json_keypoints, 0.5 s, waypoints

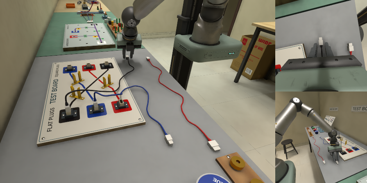R 35 -440 825, -42 5 -91, 13 99 0, 26. Camera 823 -648 1172, -78 27 -57, 30 95 4
{"arm": {"points": [85.9, -445.6, 933.7, 32.4, -462.2, 825.1, 38.2, -416.9, 824.9]}}

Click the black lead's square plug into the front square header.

{"arm": {"points": [81.1, -444.6, 923.5, 28.5, -454.8, 814.9, 32.7, -422.3, 814.8]}}
